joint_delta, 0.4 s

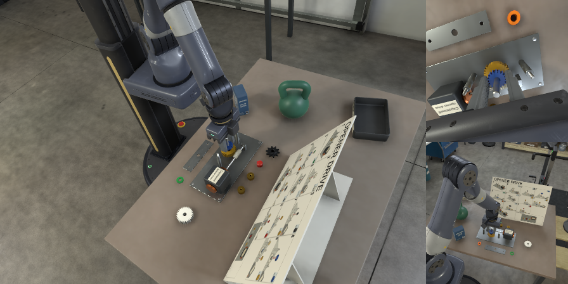R joints 31 40 102 0 38 -25, 400 -205 796, 0 0 -100, 10 99 0, 31. Torso joints 451. Base. Camera 754 -677 1541, -42 48 -77, 86 48 -17

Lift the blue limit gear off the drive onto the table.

R501483498500519498470 B500500500
